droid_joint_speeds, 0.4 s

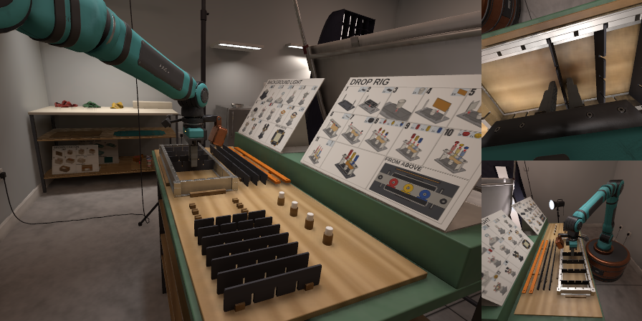R joints -37 13 96 0 71 48, 626 432 48, 0 0 -100, 17 98 0, 20. Camera 314 -360 299, 52 81 -27, 85 -53 5

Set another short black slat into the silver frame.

[0.07, -0.12, -0.01, 0.00, 0.14, -0.07, 0.82]
